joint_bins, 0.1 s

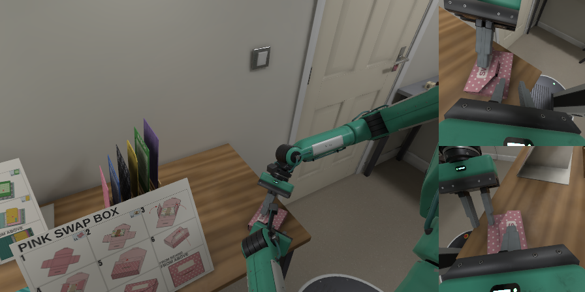R joints 37 19 -71 91 -111 51 -45, 459 111 57, -8 70 -71, 99 14 3, 0. L joints 8 53 -50 112 -101 39 -56, 386 143 46, 11 -74 -66, -99 -14 -1, 30. Torso joints 780. Base. Camera 203 619 781, 52 -58 -62, -75 -67 -1

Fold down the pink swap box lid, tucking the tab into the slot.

128 128 128 128 128 128 128 0 128 128 128 128 128 128 128 69 128 128 128 128
